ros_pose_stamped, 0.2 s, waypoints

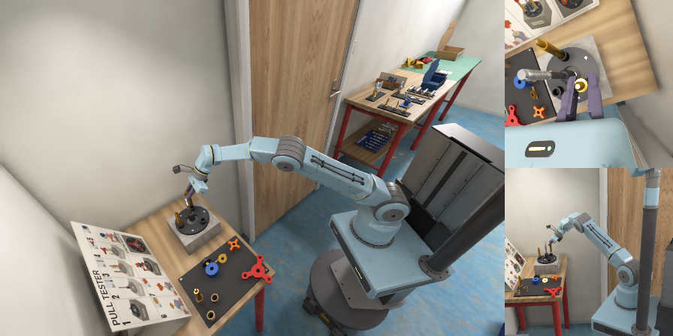R 776 -261 180, 62 24 -74, 35 -94 -1, 15. Base. Camera 625 420 870, -14 -74 -66, -98 20 -2
pose: {position: {x: 0.7758, y: -0.2609, z: 0.1803}, orientation: {x: -0.919, y: -0.165, z: -0.351, w: 0.066}}
gripper: {position: 0.0151}
base: {forward: 0.0000, left: 0.0000, turn_left: 0.000}

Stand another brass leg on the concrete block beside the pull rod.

pose: {position: {x: 0.7785, y: -0.2604, z: 0.1772}, orientation: {x: -0.919, y: -0.165, z: -0.352, w: 0.066}}
gripper: {position: 0.0003}
base: {forward: -0.0002, left: -0.0001, turn_left: 0.000}
